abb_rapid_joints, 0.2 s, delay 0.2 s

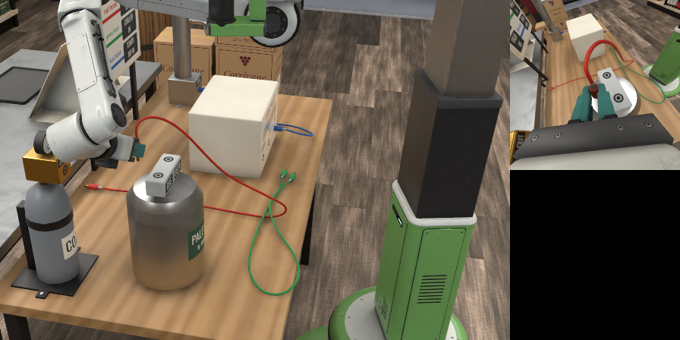R joints 9 103 -122 119 124 -101 36, 622 72 350, -39 -75 -53, -89 46 0, 15. Torso joints 602. Base. Camera 478 1268 1016, -8 -85 -52, -100 8 3
MoveAbsJ [8.6,103.5,-122.2,118.5,124.2,-101.4,35.9], vmax, fine, tool0;
g_MoveTo 15.1;
Set_torso [602.3];
Set_base [0.0,0.0,0.0];

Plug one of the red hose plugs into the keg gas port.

MoveAbsJ [6.1,101.5,-122.1,120.1,126.0,-100.3,40.3], vmax, fine, tool0;
g_MoveTo 0.0;
Set_base [-0.1,0.0,0.0];
